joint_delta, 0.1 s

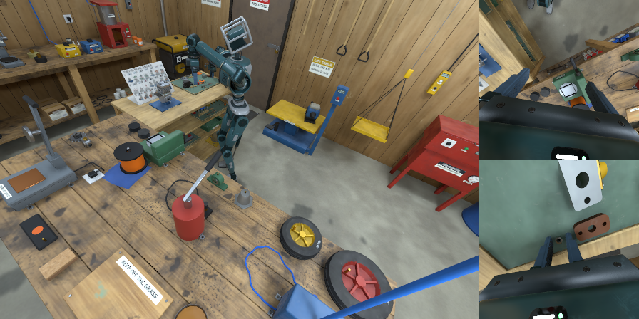R joints 31 91 -106 37 -18 55 -110, 92 -793 883, 0 0 -100, 51 -86 0, 25. L joints 151 56 -118 87 -59 115 -150, 390 357 1351, 0 0 -100, 0 100 0, 110. Torso joints 487. Base. Camera 491 1623 1887, -26 -67 -69, -96 25 12

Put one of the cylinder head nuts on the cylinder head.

R498498499498503499499500 B500500500
